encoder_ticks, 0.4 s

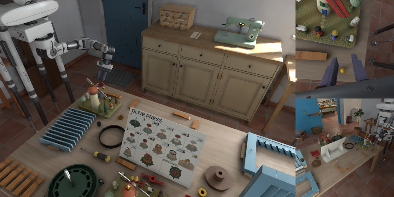R joints -95 77 85 120 72 98 37, 551 148 143, -15 -43 -89, -88 -36 32, 30. Torso joints 679. Base. Camera 1405 -787 972, -33 69 -64, 89 45 2
968,2919,3012,3413,2869,3162,2465,30,679,0,0,2048

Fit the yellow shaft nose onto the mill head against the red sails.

881,2952,3138,3564,3188,3103,2539,30,679,0,0,2048
